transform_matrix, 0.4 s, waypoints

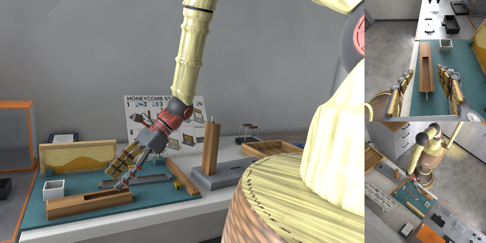R 583 30 941, 21 66 -72, 95 -30 0, 72. Base. Camera 23 361 1272, 67 -70 -24, -71 -70 7
matrix: 0.218 0.954 0.205 0.583 0.689 -0.300 0.660 0.030 0.691 -0.002 -0.723 0.941; gripper: 0.072
base: 0.000 0.000 0.000

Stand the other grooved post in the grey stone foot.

matrix: 0.225 0.953 0.205 0.590 0.688 -0.304 0.659 0.046 0.690 -0.007 -0.724 0.893
